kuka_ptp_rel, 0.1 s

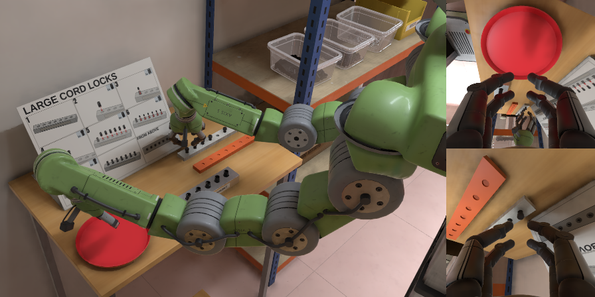R joints -20 41 10 52 116 117 120, 680 -86 63, 26 -35 -90, 80 60 -1, 22, tips 18 -19 146, 18 19 147, -18 18 147, -18 -19 146. L joints 23 35 23 51 143 154 -74, 607 303 104, 3 -45 -89, 100 7 0, 21, tips 18 19 146, 18 -19 146, -18 -18 146, -18 19 147. Torso joints 675. Base. Camera -24 780 943, 42 -64 -64, -81 -58 4

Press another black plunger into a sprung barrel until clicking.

R: GRIP(21.9)
L: PTP_REL {A1 0.00, A2 0.04, A3 -0.05, A4 -0.02, A5 0.03, A6 -0.04, A7 0.02}
L: GRIP(21.5)
